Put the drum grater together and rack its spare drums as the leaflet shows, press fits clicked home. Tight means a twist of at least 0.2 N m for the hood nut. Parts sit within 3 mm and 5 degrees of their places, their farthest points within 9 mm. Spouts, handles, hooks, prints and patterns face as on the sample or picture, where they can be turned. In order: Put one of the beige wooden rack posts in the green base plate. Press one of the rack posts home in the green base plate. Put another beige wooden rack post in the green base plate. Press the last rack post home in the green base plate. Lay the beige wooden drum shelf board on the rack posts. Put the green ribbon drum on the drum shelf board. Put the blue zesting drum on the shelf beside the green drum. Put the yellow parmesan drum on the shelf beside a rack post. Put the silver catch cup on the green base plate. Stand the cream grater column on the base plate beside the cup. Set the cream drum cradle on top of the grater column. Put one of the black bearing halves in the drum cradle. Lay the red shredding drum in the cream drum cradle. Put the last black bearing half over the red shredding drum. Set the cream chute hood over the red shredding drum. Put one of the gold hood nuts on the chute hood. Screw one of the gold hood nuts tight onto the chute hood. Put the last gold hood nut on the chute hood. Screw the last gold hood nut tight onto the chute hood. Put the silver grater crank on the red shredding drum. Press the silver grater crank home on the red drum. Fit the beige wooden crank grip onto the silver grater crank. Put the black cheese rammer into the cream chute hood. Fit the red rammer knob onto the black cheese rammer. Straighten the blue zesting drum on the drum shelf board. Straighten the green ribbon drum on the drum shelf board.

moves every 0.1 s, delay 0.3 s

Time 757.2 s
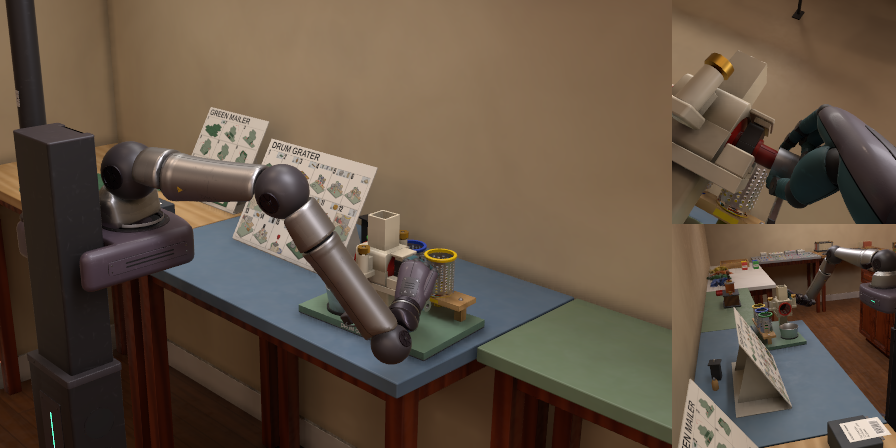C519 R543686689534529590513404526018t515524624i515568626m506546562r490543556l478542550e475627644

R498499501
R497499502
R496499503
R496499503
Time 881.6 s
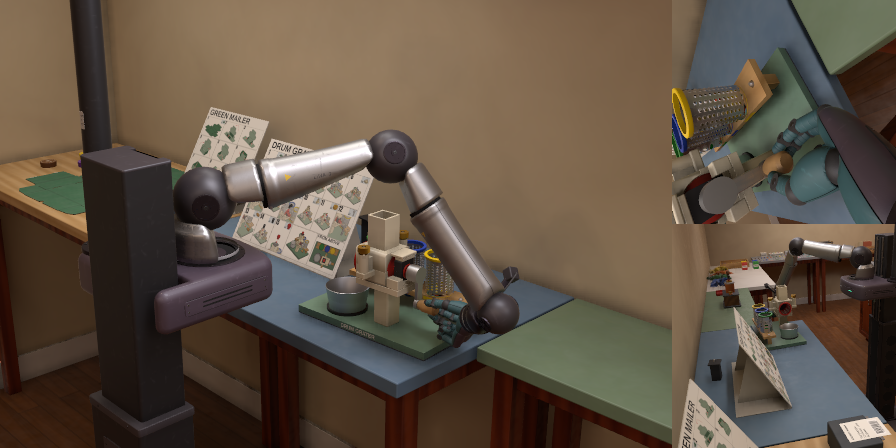C519 R551703683427499569541580544019t515528624i524562625m507563625r490540559l479539554e525614658

R501500499i499494498m499493497r500501499l500501499
Rt502512497
R501499499r499501499l500501499
R500499499t502513496r499501499
hold
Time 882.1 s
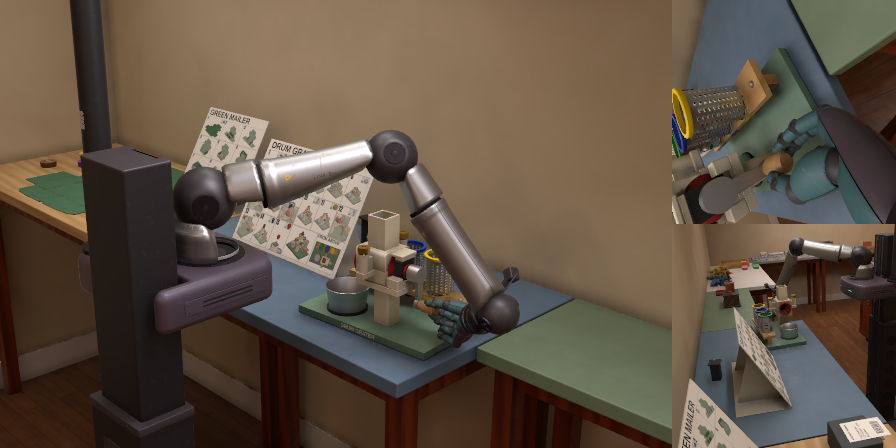C519 R551703683427499568541580544019t515528624i524562625m506563625r490542557l478541551e525615658

Rt502514496
hold
hold
hold
R500500499
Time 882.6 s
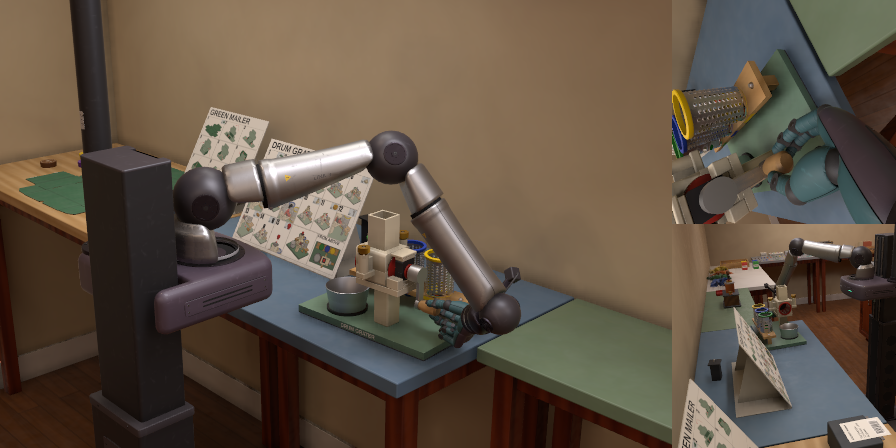C519 R551703683427499568541580544019t515528624i524562625m506563625r490542556l478542551e525615657

hold
hold
hold
R499499500
hold
R498499500
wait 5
R498500501
hold
hold
hold
hold
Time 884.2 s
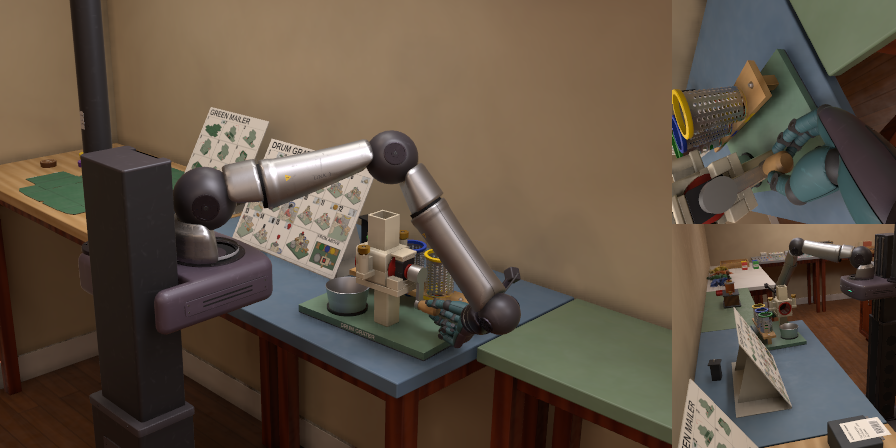C519 R551703683427499569541580544019t515529624i524562625m506563625r490542556l478542551e525615657

R498499501
hold
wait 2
R498499500
hold
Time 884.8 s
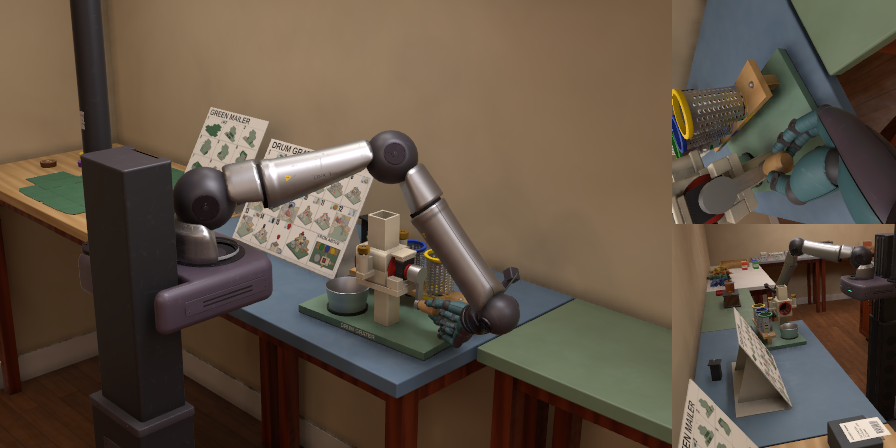C519 R551703684427499568541580544019t515529624i524562625m506563625r490542556l478542551e525615658

Rt501513497
Rt500507499i499497499m500497499
Rt500500499i500499500m500499500
Rt500498500i500502500m500502500
Rt500496500i500504500m500504500
Rt500490500i500513500m500512500r500499502l500499501
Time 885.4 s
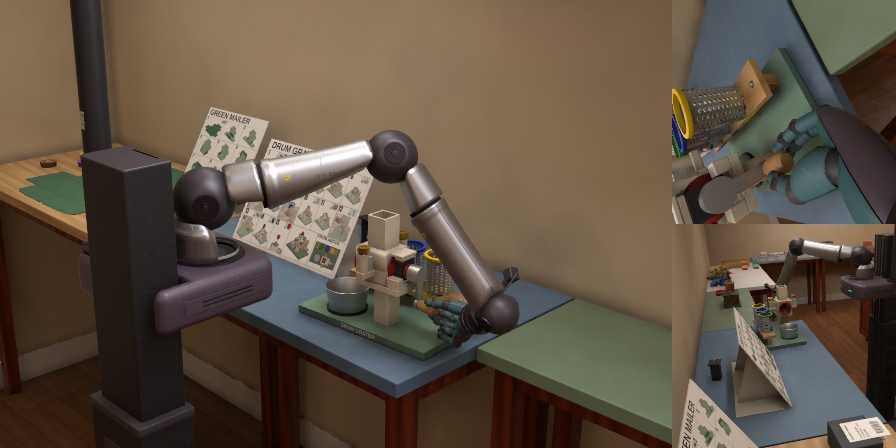C519 R551703684427499568541580544020t515528624i523562625m506563625r490542556l478542551e525615658

Rt500479500i500523500m500523500r501497503l501497503
Ri500521500m500520500r500498506l500499504
Rr500499504l501499506
Rr500500503l501499505
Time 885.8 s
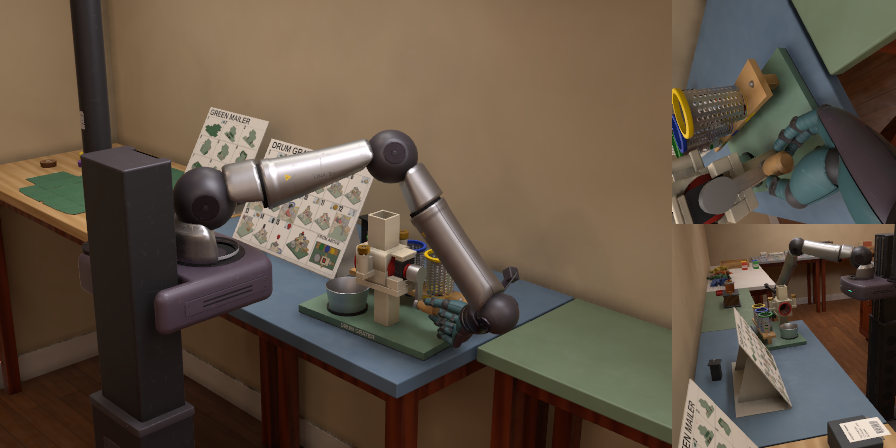C519 R551703684427499569541580544044t515517624i524575626m506576626r490541558l478541552e525614658

Rr500500502
Rr500500502l500500502
Rr500500502
Rr500500502l500500501
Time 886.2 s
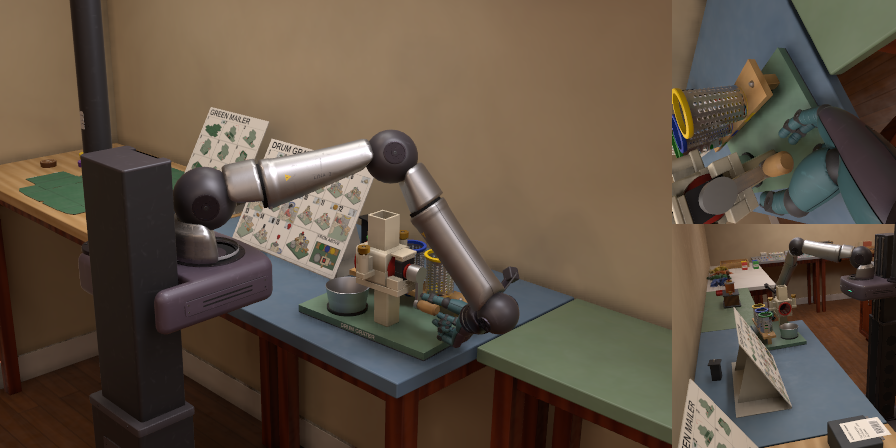C519 R551703684427499569541580544068t515505624i524588625m506588625r490540563l479539558e525614658

Rr500500502
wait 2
R501499498
R503499496
R508498492500499500500
R513497487
R516490487501497498500e502507493
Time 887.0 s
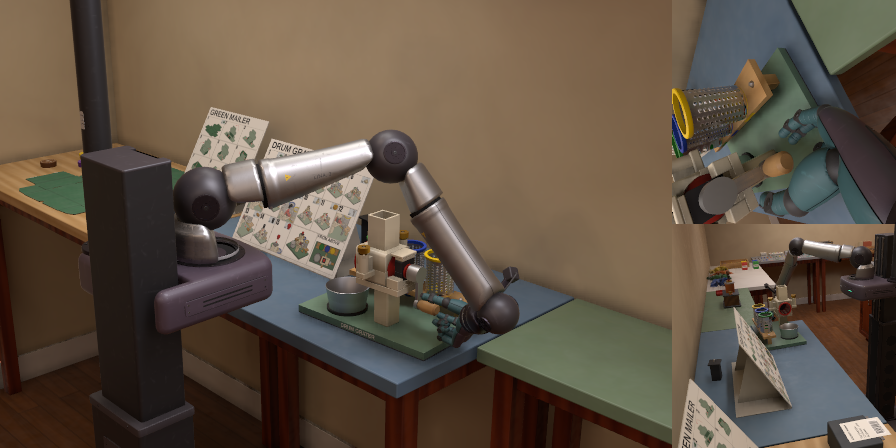C519 R551703684427499569541580544068t515505624i524588625m506588625r490540566l479539559e525615657

R514479492503495495500
R509464502504491492500
R502449512506488489500
R497439520507485486500
